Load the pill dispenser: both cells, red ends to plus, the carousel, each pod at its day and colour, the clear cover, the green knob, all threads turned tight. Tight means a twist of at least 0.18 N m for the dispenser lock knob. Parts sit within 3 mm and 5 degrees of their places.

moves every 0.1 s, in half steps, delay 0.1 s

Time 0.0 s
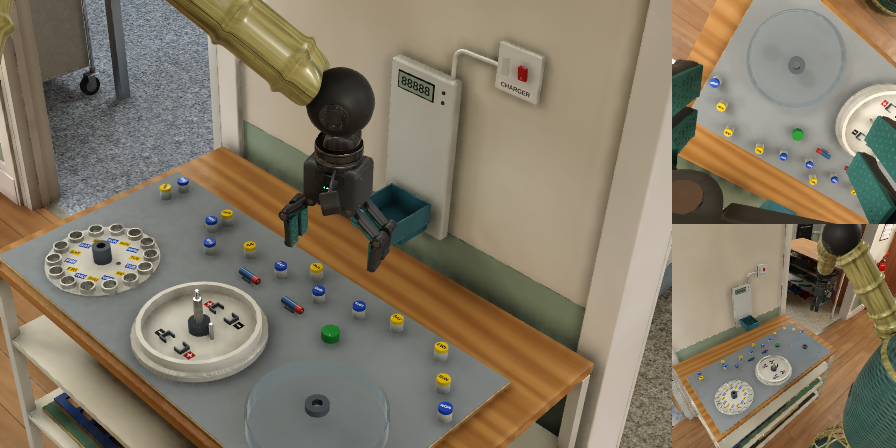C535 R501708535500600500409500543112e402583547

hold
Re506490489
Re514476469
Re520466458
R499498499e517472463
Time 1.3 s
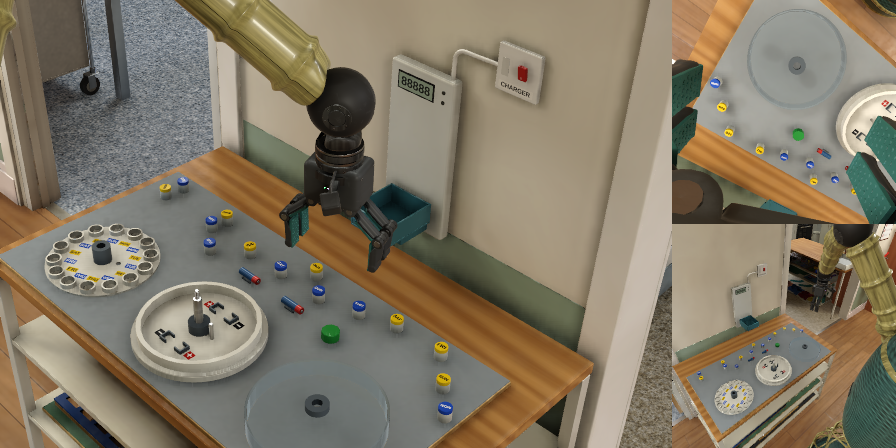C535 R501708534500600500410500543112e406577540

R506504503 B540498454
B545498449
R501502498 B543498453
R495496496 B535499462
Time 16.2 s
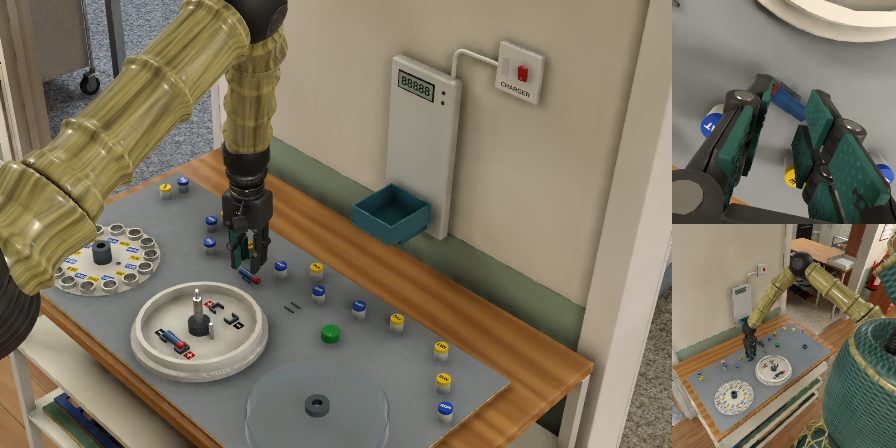C535 R460790637500600500411500546027e468633570

R500502500498578499500e459490521
R497504501498578499500
R498504499500578500500
R500504500500576500500
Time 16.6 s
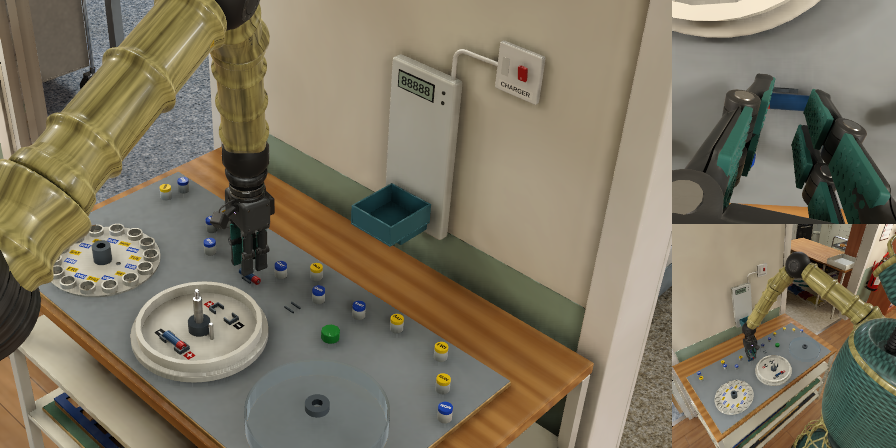C535 R460791637500600500451500587027e459630574

R500504500500578500500
R499502502500578500500
R500502500498578499500e462498518
R500504500498576499500
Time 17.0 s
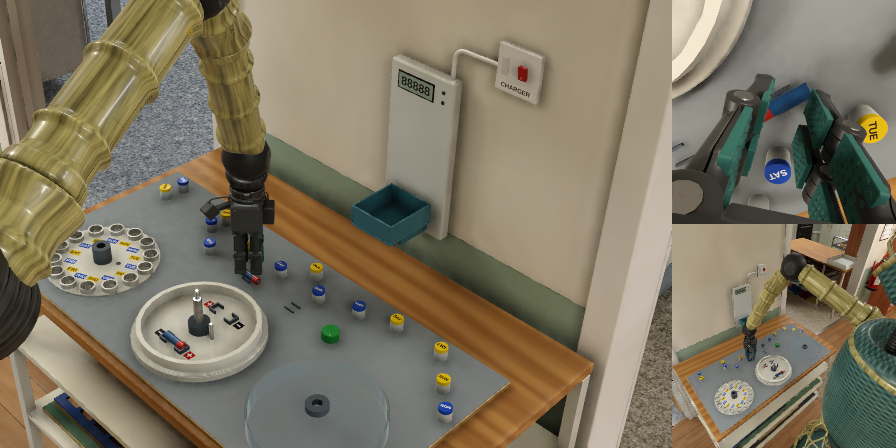C535 R460792637500600500508500600027e450629579

R498506499500576500500
R500506500500572500500
R500508500500558500500
R498514499500540500500
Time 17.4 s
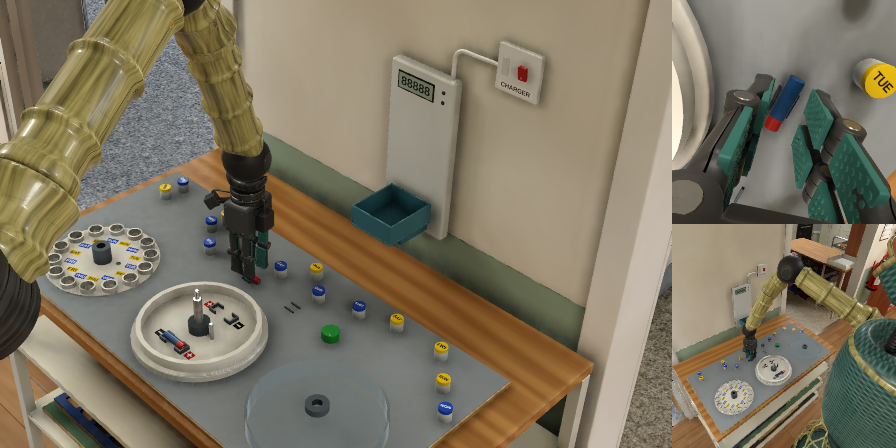C535 R461793637500600500559500580027e442629582

R498522499500522500500
R500524500500508500481
R499516502
hold
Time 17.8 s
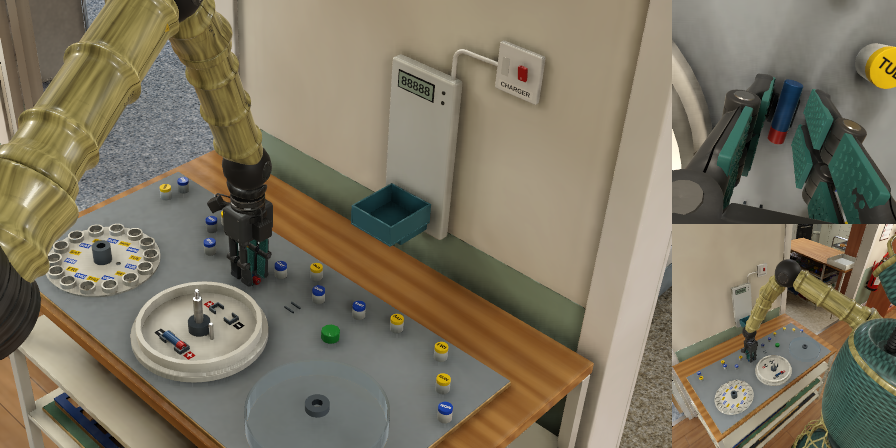C535 R460797637499600500570500571022e440633585

R500500500
R500498500
R500484500
R498466499500496500500
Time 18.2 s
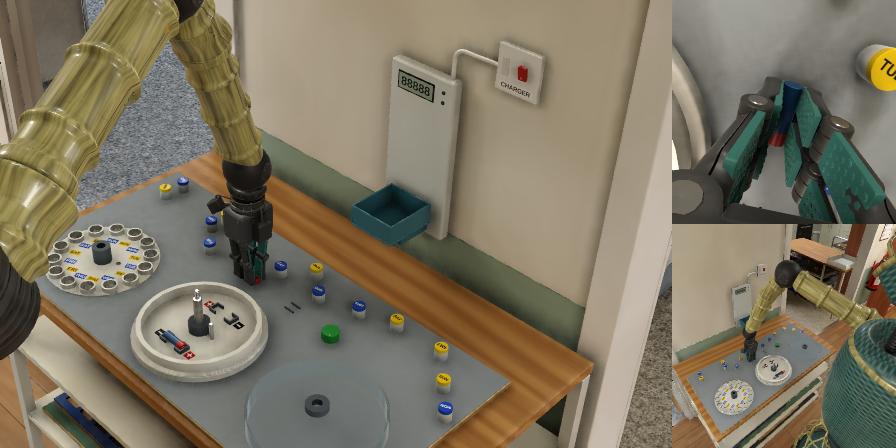C535 R460797637499600500570500571013e440633585

R497450491500476500500
R495444479500454500500e518448469
R492452473500436500500e529450464
R491464470500428500500e536460464
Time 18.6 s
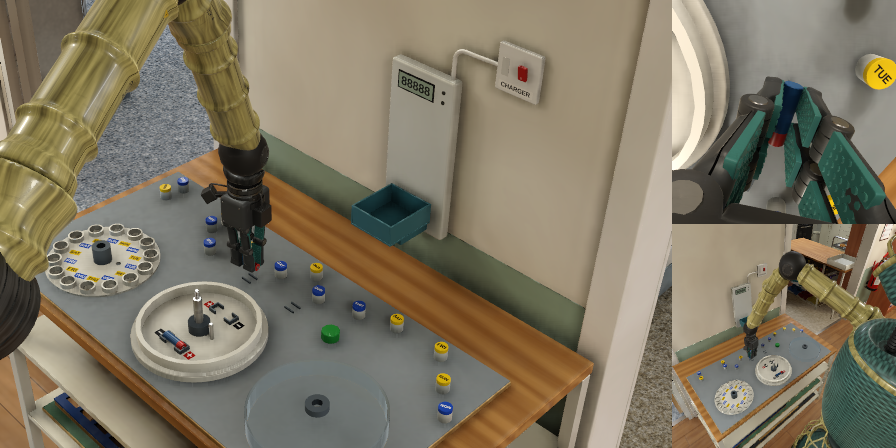C535 R459787634500600500552500586013e441625581

R491472467500424500500e535468466
R489476466500422500500e537472467
R489476466500422500500e537474467
R490478464497422501500e537478467
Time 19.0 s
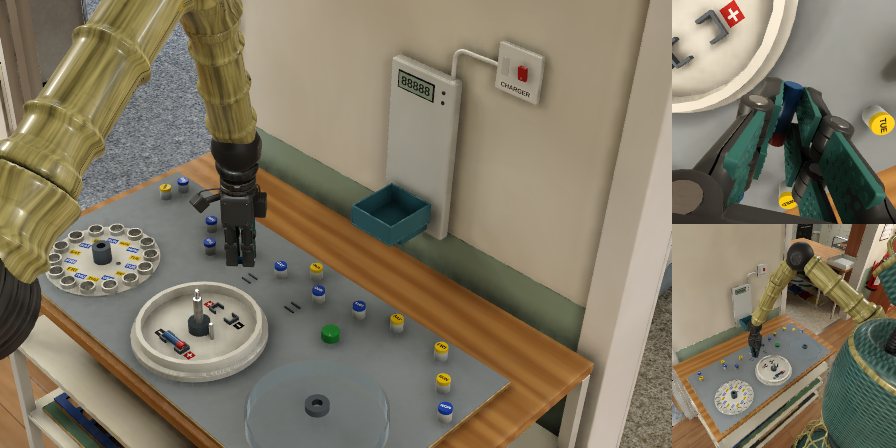C535 R457781627500600501496499600013e448617573

R488480463497422501500e535480466
R490480464500424500500e536480464
R489480466500424500500
R487480465500422500500
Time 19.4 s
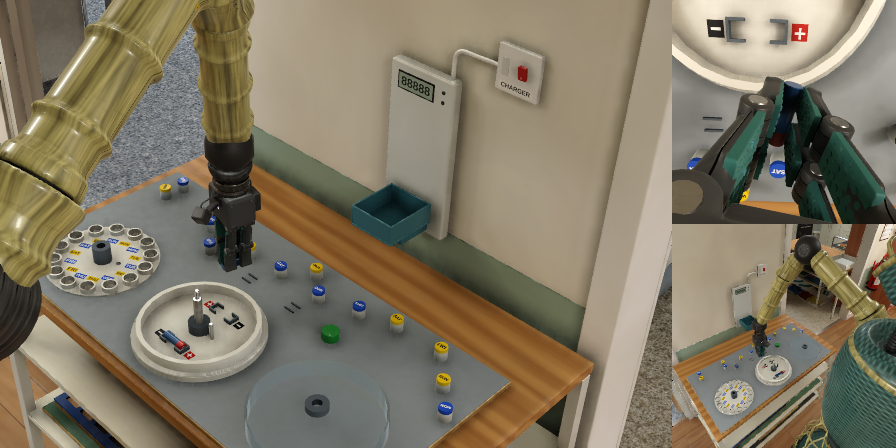C535 R455777619500600500442500581013e455612566

R489480463500424500500
R488480463499424502500
R488480463499424502500e548490457
R492484466500424500500e546494461
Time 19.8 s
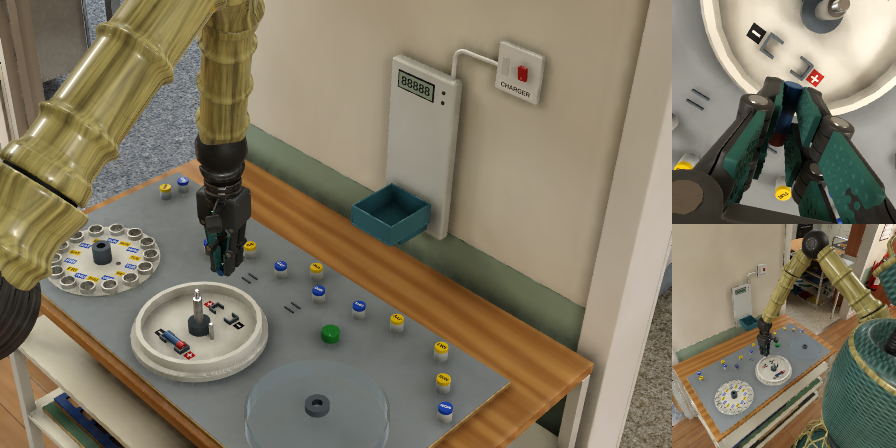C535 R453772612500600500406500535013e462608558

R492498473500424500500e542508470
R492514480500422500500e541522482
R495530489500424500500e541536494
R499540494500424500500
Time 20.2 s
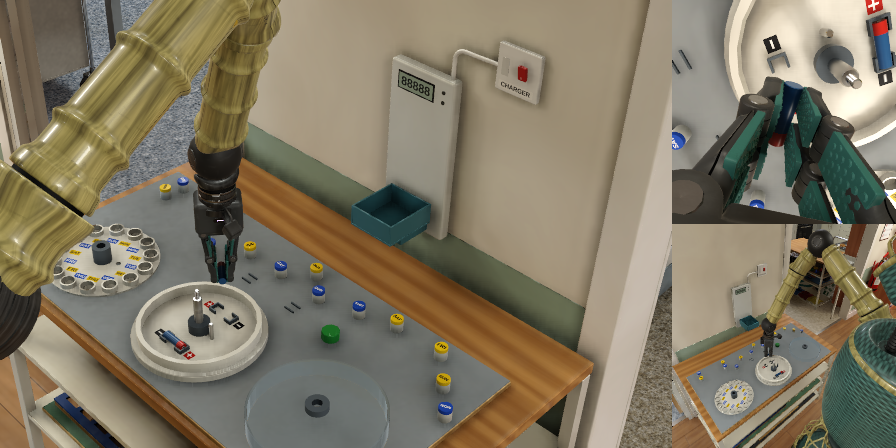C535 R451773606500600500402500478013e472609552

R499550497500428500500
R500552500500434500500
R498548499500454500500
R498538499500478500500e508532513
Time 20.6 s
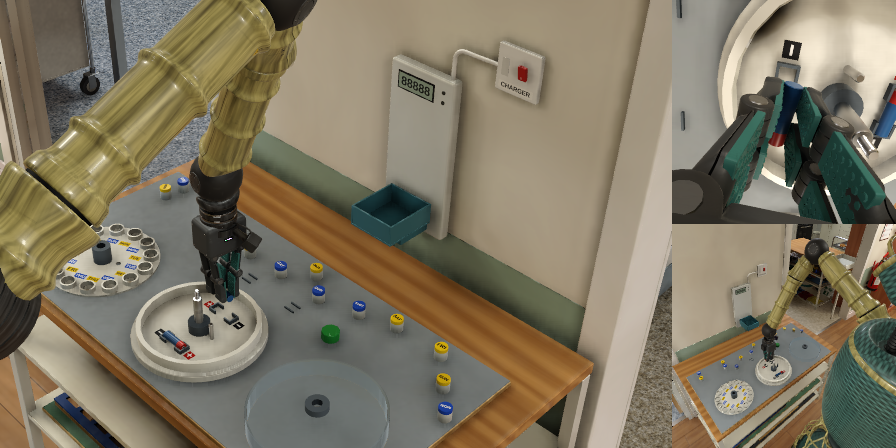C535 R451784606500600500426500433013e479620553

R500520500
R500506500500498500500
hold
hold
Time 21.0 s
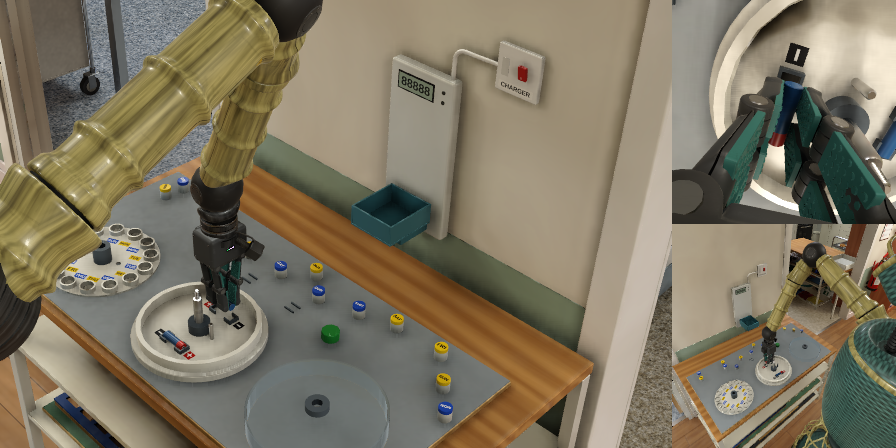C535 R451788606500600500430500428013e480625555

R500510500
R500520500
R500522500
R499518502
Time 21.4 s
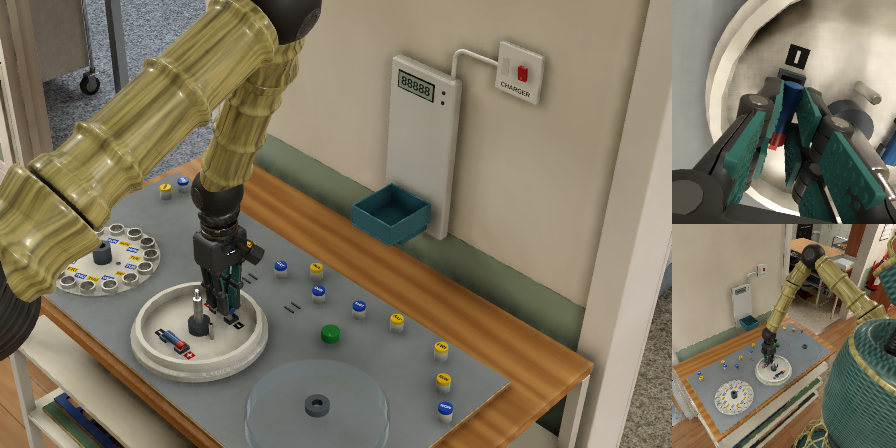C535 R451790606500600500430500429013e480626556

R498514499
R498510499500498500513
R500506500
hold
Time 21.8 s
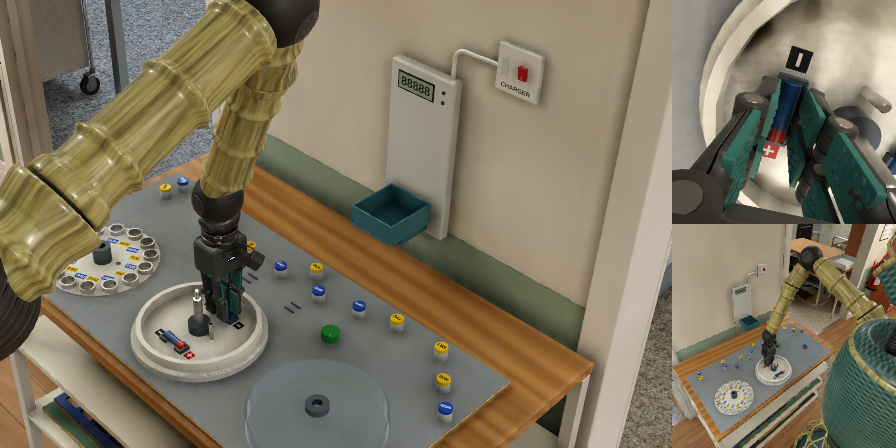C535 R451793606500600500431500428026e479628558

hold
R499496502
R499484502
R500470500500500500525
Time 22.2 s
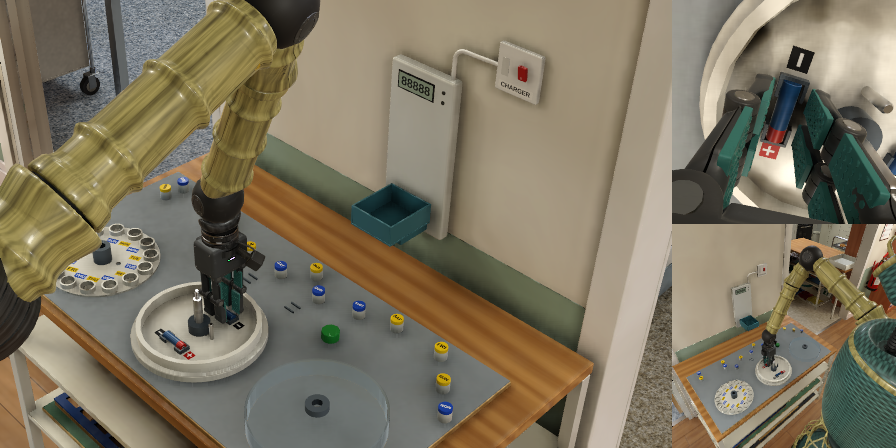C535 R451793606500600500431500428027e479629558

R498450499e510466471
R498432499e513456458
R499418502e514448451
R493420503500498500500e510452453
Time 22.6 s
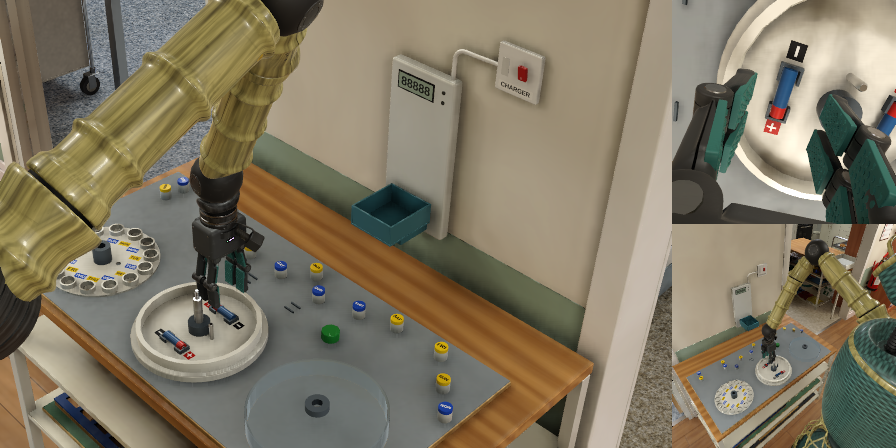C535 R451781606500600500431500428052e481621553

R479438513
R463460526500498500500
R445486538500496500500
R429506549e462516549
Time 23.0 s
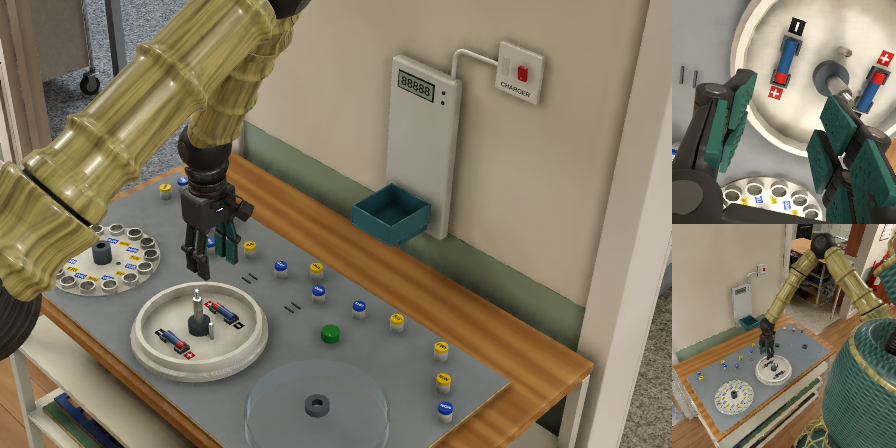C535 R446769609500600500432501427052e480613547

R416518557500496500500
R409522564500496500500
R402526567500496500500e438536574
R403528565500496500500
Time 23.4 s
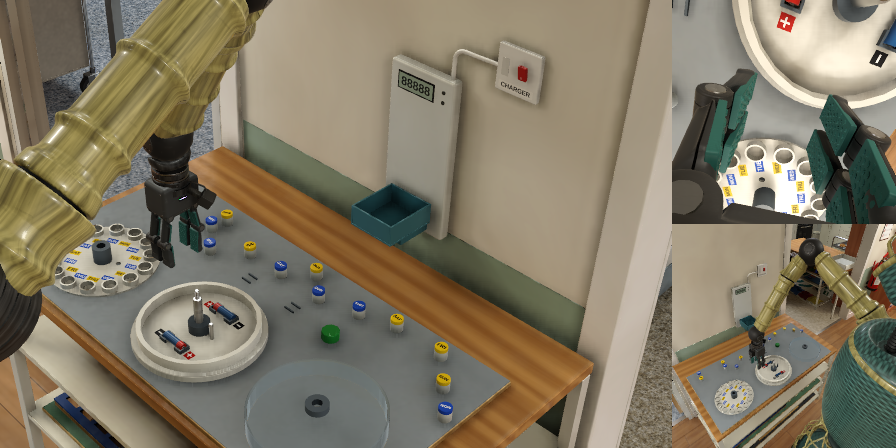C535 R427773622500600500434500425052e468618561

R403528565502496501500
R403526565502496501500e435542560
R405524562502496501500e442546555
R412524559502496501500e442544550
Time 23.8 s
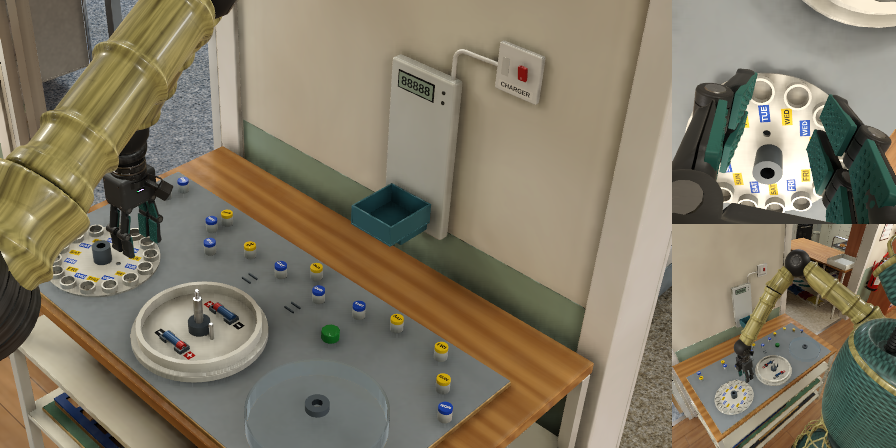C535 R406779636500600500436500423052e455627575

R428520550e446536541
R439518541e457532531
R456512530
R469508520500498500500
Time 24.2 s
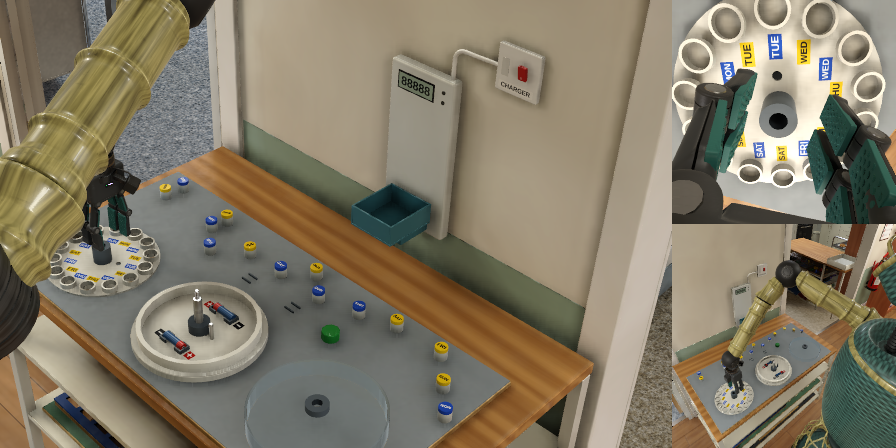C535 R391783646500600500437500422052e444635584

R486502510
R496500502
hold
hold
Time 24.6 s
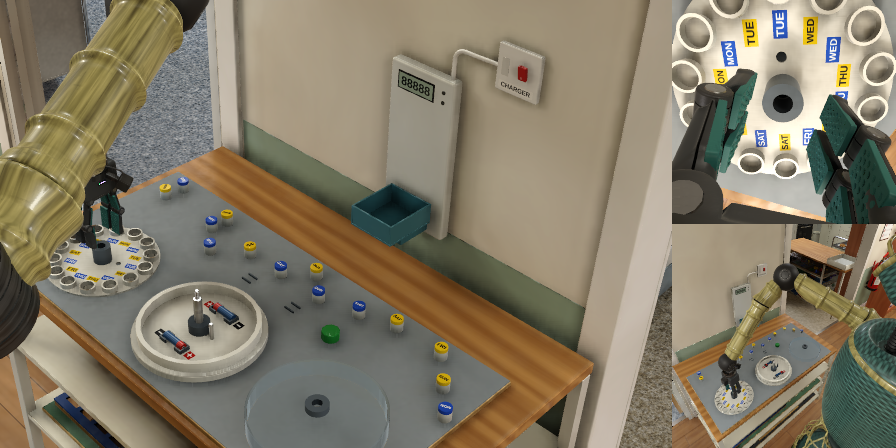C535 R388784648500600500438500422052e440638586

R499518502
R498536503
R497544501
R502538501
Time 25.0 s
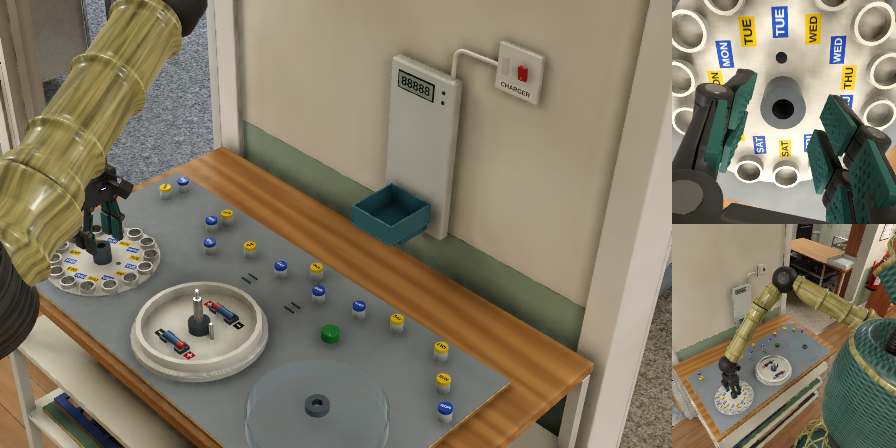C535 R387789649500600499438499421052e440640588

R501526498
R498514499503500499475
R500506500
R500502500500500500500e506506499
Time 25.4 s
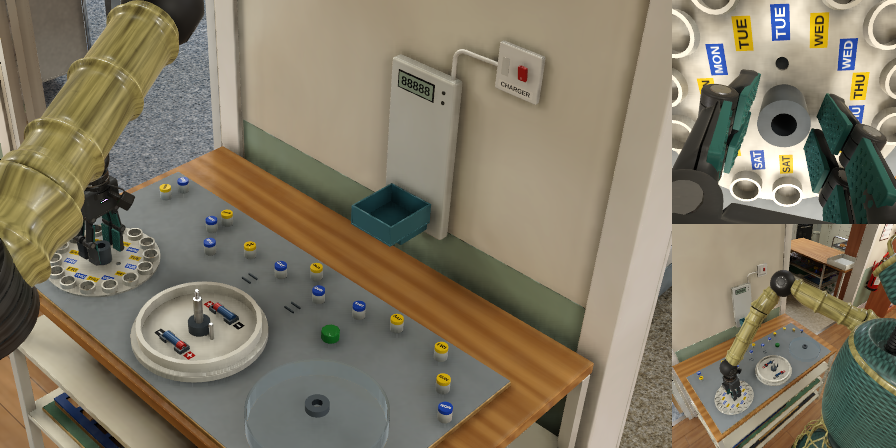C535 R387794649500600501438500422038e438644589

hold
R500498500
R501486498
R502470497500500500504
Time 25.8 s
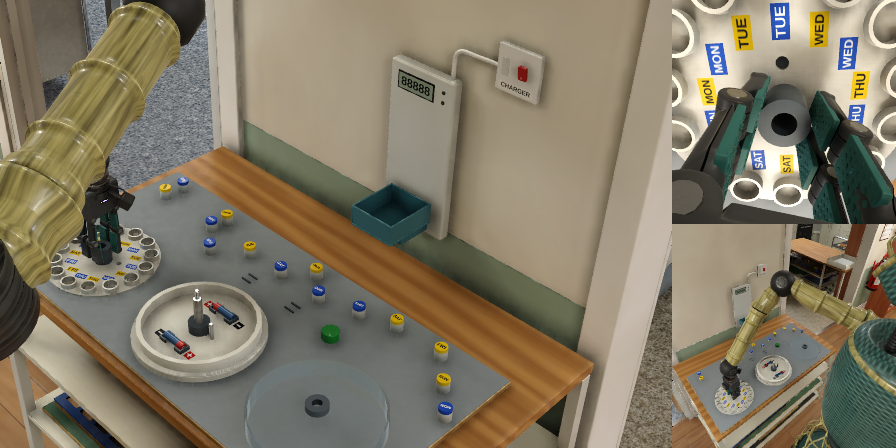C535 R388794649500600500438500422033e438645589

R516456484500502500500
R531448468500506500500
R550444451500512500500e543440461
R564444437500516500500e550432451
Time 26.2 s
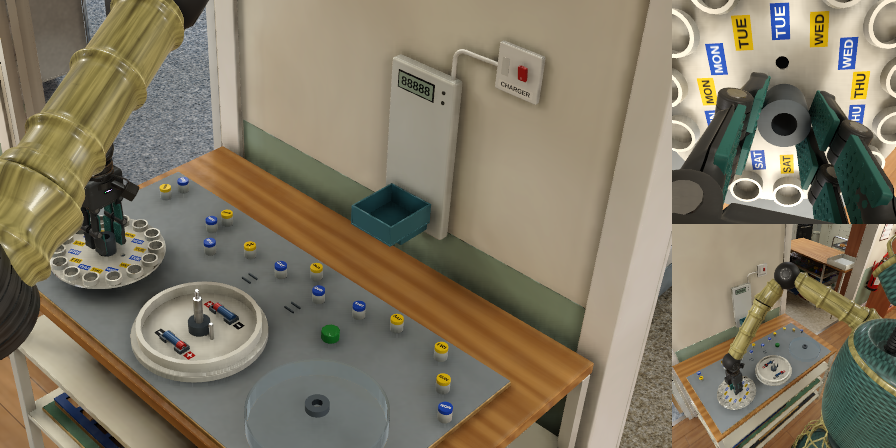C535 R392785644500600501435501424033e441636585

R572444428499518502500
R573442427497520501500
R576442426498522499500
R577444424498522499500e545432429
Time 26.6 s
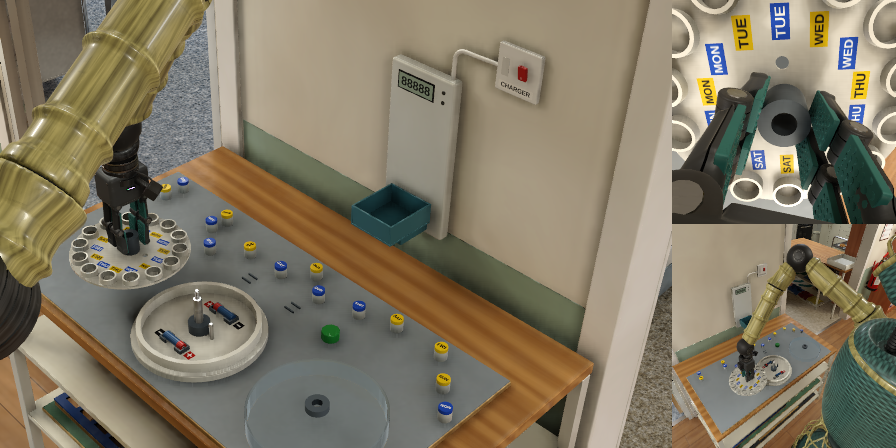C535 R408773629500600501425500433033e451620574

R581456419498522499500e551442428
R582470418497522501500e545452434
R582488418497520501500e536462442
R577500424498518499500e532474452
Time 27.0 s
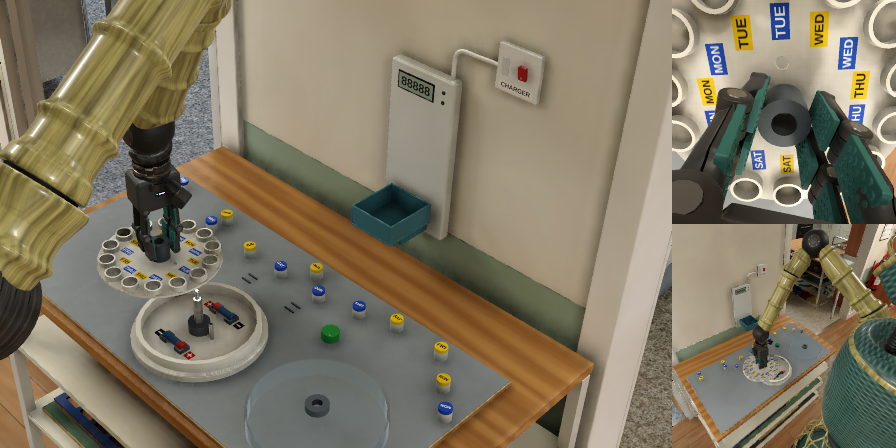C535 R425765612499600500415500447033e460606559

R566506434498514499500e527482463
R556508446498510499500e522488471
R540508462e515494481
R524504475e509498487
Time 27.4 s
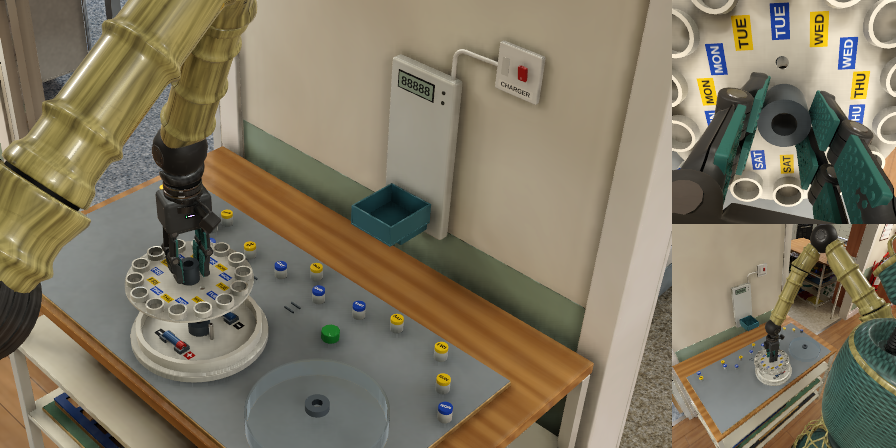C535 R439766598500600500411500455033e467602550

R511500488e504498493
R503500495
hold
hold
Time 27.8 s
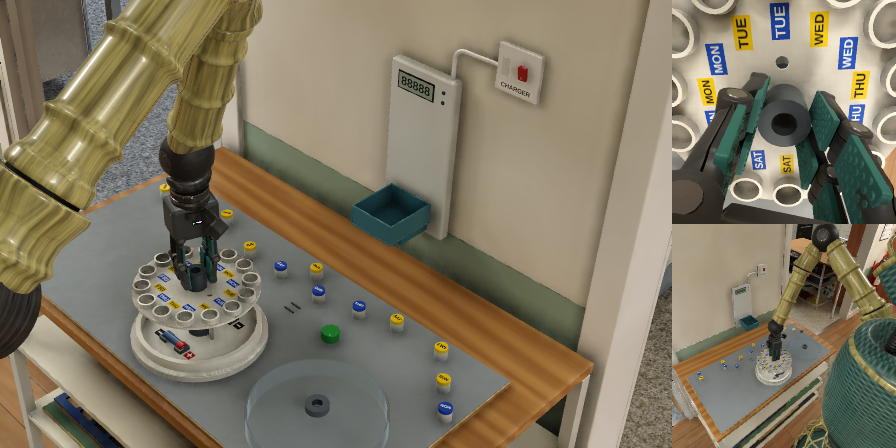C535 R441767596500600500411500455033e468602548

R499510502
R498524499
R498534499500502500500
R499536502
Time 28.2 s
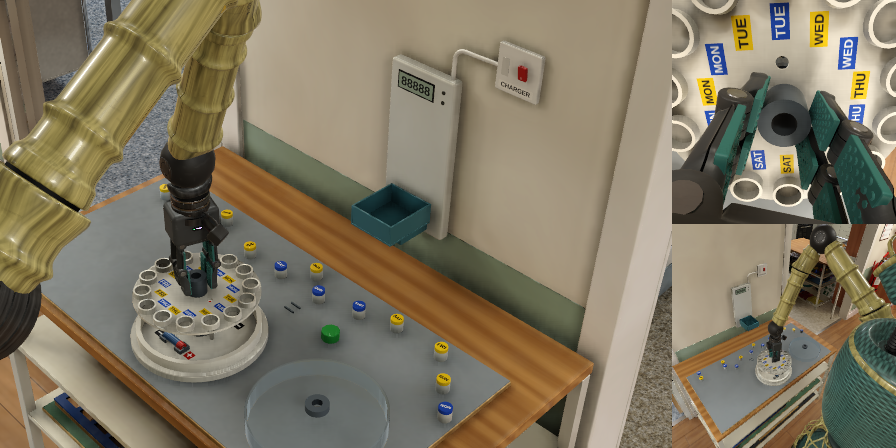C535 R441770596500600500411500455033e467603550

R500536500
R500538500
R500538500e483524532
R500536500e484526530
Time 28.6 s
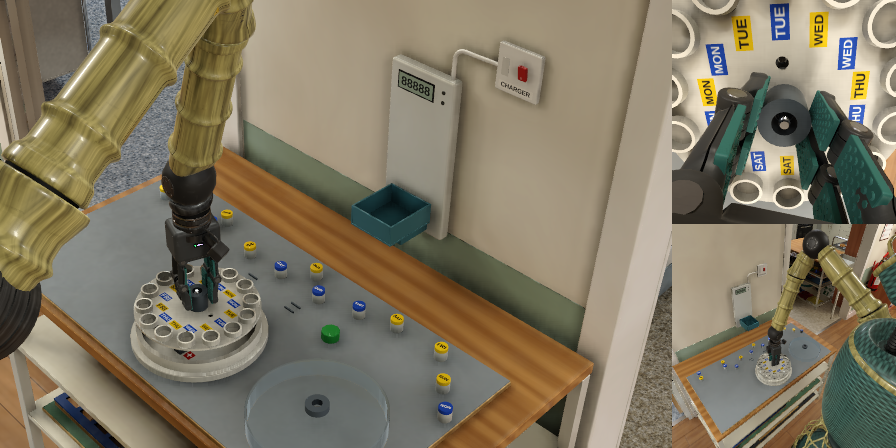C535 R441779596500600500411500455033e464608558

R498532499e484522528
R498524499e485516522
R500512500e489508512
Re498502503
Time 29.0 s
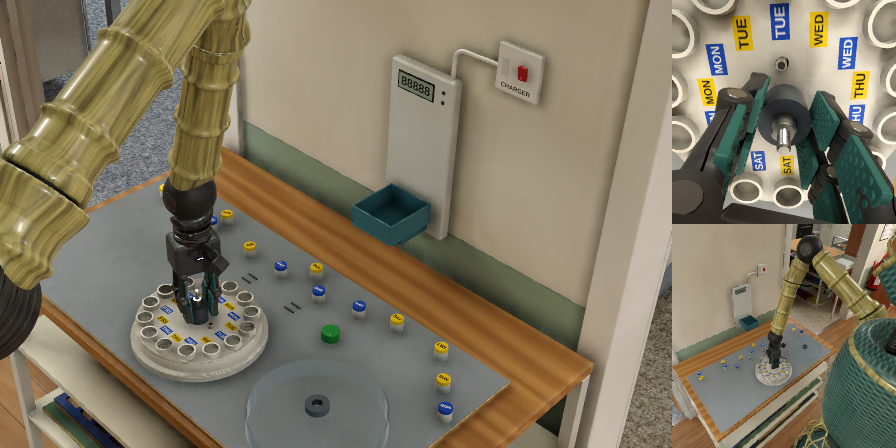C535 R441786596500600500411500455033e461613563

hold
hold
R500500500500500500516
hold
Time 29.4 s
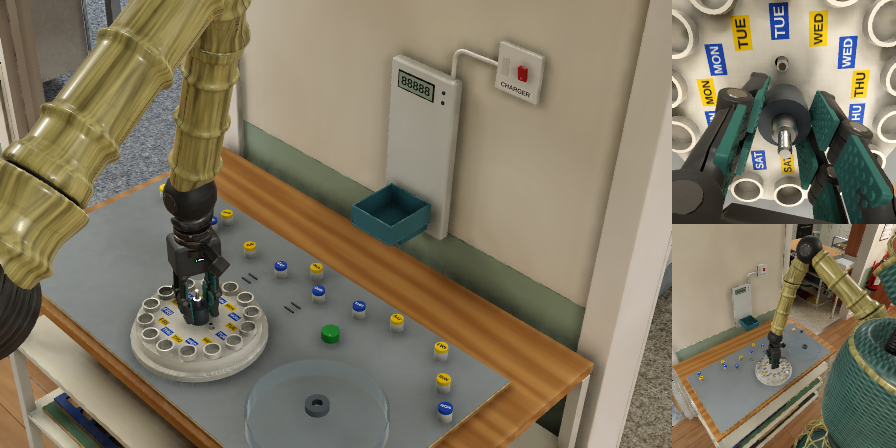C535 R441786596500600500411500455033e461614564

hold
hold
R498496499
R498484499
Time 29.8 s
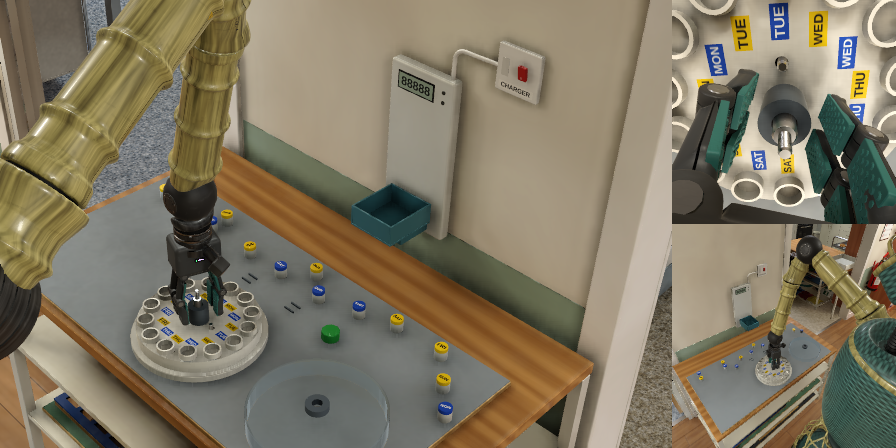C535 R441786596500600500411500455049e461614564

R500468500
R500450500e525468456
R500438500500500500485e530462445
R497438508e527466449
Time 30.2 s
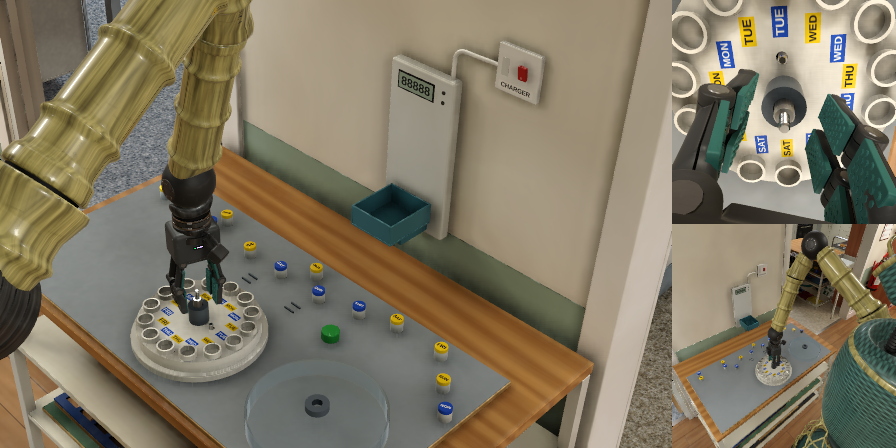C535 R441777596500600500410500455049e463609559

R495450518e522478464
R488472543e517502490
R481492567e510522514
R476508590500496500500e501542534
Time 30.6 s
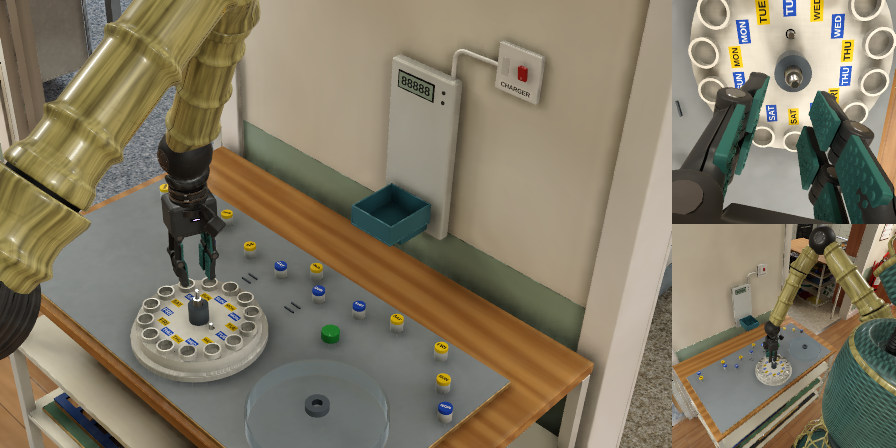C535 R439768602500600500411500455034e467604551

R470514605500494500500e496552545
R467518613500494500500e491560552
R467520617502494501500e486564556
R467522617502492501500e481568557
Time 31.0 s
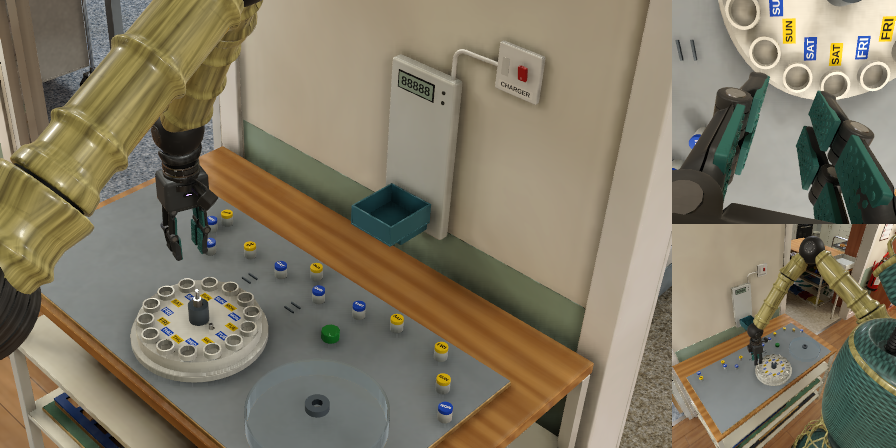C535 R433771625500600499412500452034e467615560

R468522619503492499500e476570556
R467524617503494499500e472572556
R467524617503494499500e467576557
R468524619503492499500e460578555
